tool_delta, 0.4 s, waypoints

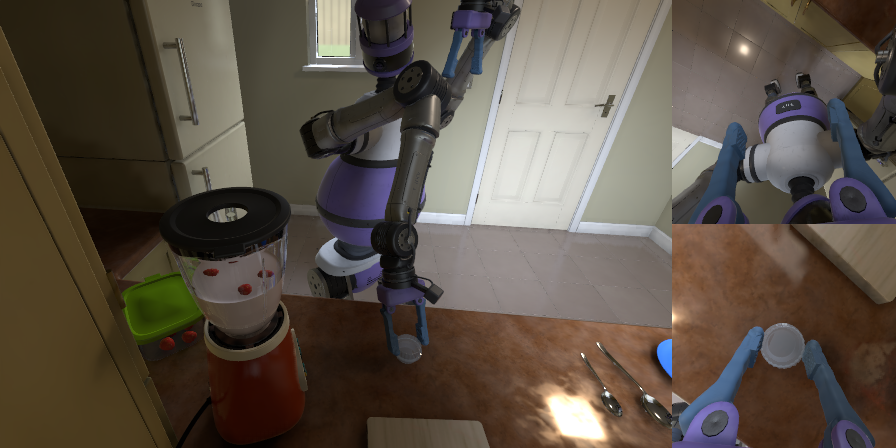R 146 545 468, 16 91 -39, -93 0 -37, 50. L 305 94 889, 0 100 0, -79 0 -62, 100. Camera 585, 0 51 86, 100 0 0

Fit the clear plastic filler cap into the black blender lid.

R517504464500500501490
